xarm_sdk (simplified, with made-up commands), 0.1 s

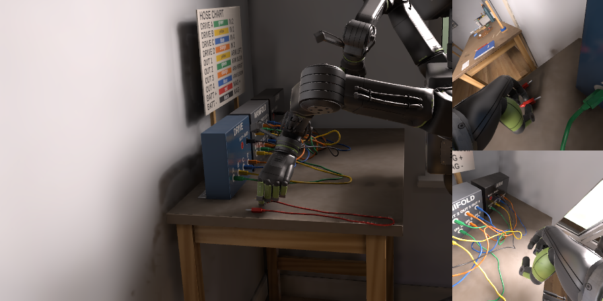R 334 -116 220, 24 0 -97, 1 -100 0, 9, tips 18 30 106, 18 64 108, 7 43 74, -10 40 66, -22 39 59. L 487 215 4, 18 -3 -98, -15 -99 1, 1, tips 18 -35 106, 19 -56 108, 7 -44 63, -10 -42 56, -21 -41 51. Base. Camera 137 1486 504, 32 -91 -26, -95 -31 -7
right.set_servo_cartesian([334.1, -115.6, 220.4, 180.0, -13.6, 0.7])
right.set_gripper_position(78)
right.move_thumb(17.8, 29.9, 106.1)
right.move_index(17.6, 64.0, 107.6)
right.move_middle(6.6, 43.5, 74.3)
right.move_ring(-10.1, 40.2, 65.7)
right.move_little(-21.6, 39.4, 59.3)
left.set_servo_cartesian([486.9, 214.6, 3.7, 179.7, -10.6, -8.4])
left.set_gripper_position(5)
left.move_thumb(17.5, -34.5, 106.1)
left.move_index(18.6, -55.7, 107.8)
left.move_middle(6.8, -44.5, 63.5)
left.move_ring(-9.6, -42.0, 56.4)
left.move_little(-21.4, -40.6, 51.5)
base.move(0.0, 0.0, 0.0)

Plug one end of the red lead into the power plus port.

right.set_gripper_position(80)
right.move_thumb(17.8, 29.3, 106.0)
right.move_index(17.9, 64.1, 107.3)
right.move_middle(6.5, 43.7, 73.7)
right.move_ring(-10.2, 40.1, 65.6)
right.move_little(-21.3, 39.4, 59.1)
left.set_servo_cartesian([488.2, 210.8, 30.3, 179.6, -10.6, -8.2])
left.set_gripper_position(0)
left.move_thumb(19.5, -49.2, 98.4)
left.move_index(21.7, -41.9, 99.8)
left.move_middle(6.8, -45.1, 62.9)
left.move_ring(-10.1, -42.6, 55.6)
left.move_little(-21.1, -40.8, 51.6)
